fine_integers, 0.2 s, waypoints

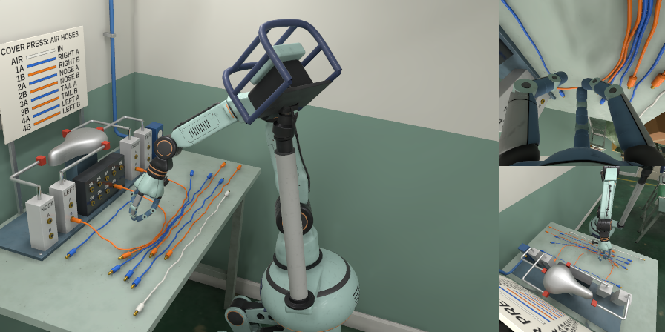R 443 174 83, 28 29 -91, -79 61 -5, 18, tips 0 -34 146, 8 4 147, -8 4 147. Base. Camera -205 1296 919, 23 -87 -44, -95 -30 10
44275,17381,8266,-12286,24523,1903,1780,0,-3365,14647,764,356,14718,-755,417,14656,0,0,0

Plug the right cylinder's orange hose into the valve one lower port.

42560,22283,7458,-13756,24001,2224,1767,0,-3430,14595,726,369,14699,-727,422,14641,4,3,1
